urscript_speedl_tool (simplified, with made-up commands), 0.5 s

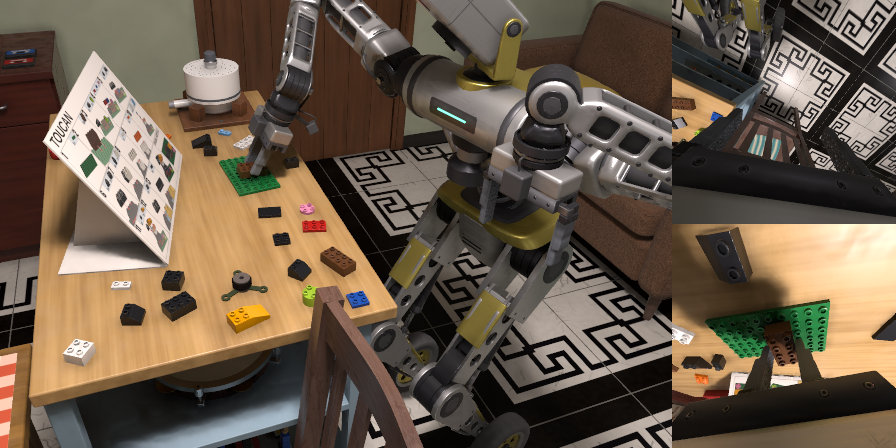R -172 651 1155, -45 89 -7, 41 14 -90, 31. L 268 482 671, 0 100 0, 58 0 -82, 110. Base. Camera 1509, 1 57 82, 100 -2 0

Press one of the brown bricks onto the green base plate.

right: speedl(in_tool([-0.004, -0.007, 0.007, -0.02, 0.01, 0.01]), a=5)
right: rq_move(212)
left: speedl(in_tool([0.000, 0.000, 0.000, 0.00, 0.00, 0.00]), a=5)
left: rq_move(0)
set_base([0.000, 0.000, 0.000])
